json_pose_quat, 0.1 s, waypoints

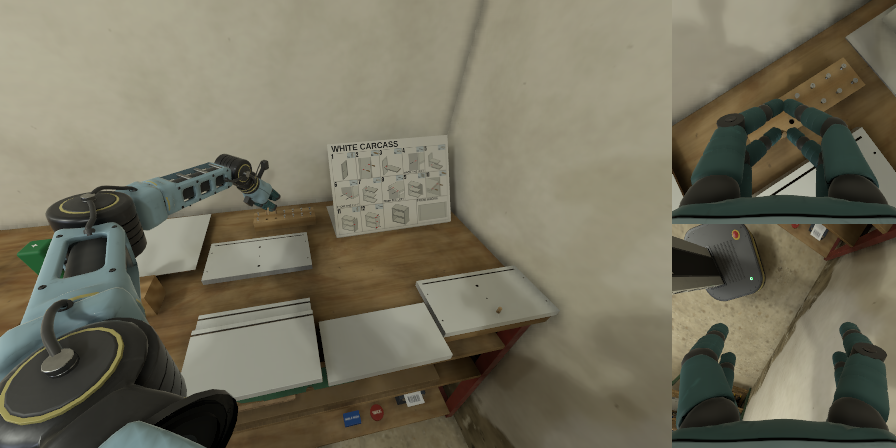R 346 -226 192, 0 0 -100, 97 -24 0, 112, tips 19 -66 131, 19 66 131, -19 66 131, -19 -66 131. L 557 646 101, 55 20 -81, 25 -96 -7, 0, tips 19 6 131, 19 -7 131, -19 -10 131, -19 11 131. Base. Head 37 38. Camera 122 53 558, 63 47 -61, 60 -80 0
{"right": {"position": [0.346, -0.226, 0.192], "rotation": [0.000, 0.789, 0.615, 0.001], "gripper": 0.112, "thumb": [0.019, -0.066, 0.131], "index": [0.019, 0.066, 0.131], "middle": [-0.019, 0.066, 0.131], "ring": [-0.019, -0.066, 0.131]}, "left": {"position": [0.557, 0.646, 0.101], "rotation": [0.072, -0.944, -0.111, -0.301], "gripper": 0.000, "thumb": [0.019, 0.006, 0.131], "index": [0.019, -0.007, 0.131], "middle": [-0.019, -0.010, 0.131], "ring": [-0.019, 0.011, 0.131]}, "base": [0.000, 0.000, 0.000], "head": [0.638, 0.658]}

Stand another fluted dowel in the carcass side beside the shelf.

{"right": {"position": [0.345, -0.227, 0.191], "rotation": [-0.001, 0.789, 0.615, 0.001], "index": [0.019, 0.067, 0.131], "middle": [-0.019, 0.067, 0.131], "ring": [-0.019, -0.067, 0.131]}, "left": {"position": [0.570, 0.583, 0.116], "rotation": [0.196, -0.935, -0.047, -0.293], "thumb": [0.019, 0.004, 0.129], "index": [0.019, -0.003, 0.129], "middle": [-0.019, -0.005, 0.129], "ring": [-0.019, 0.005, 0.129]}, "base": [0.000, 0.000, -0.001], "head": [0.634, 0.659]}
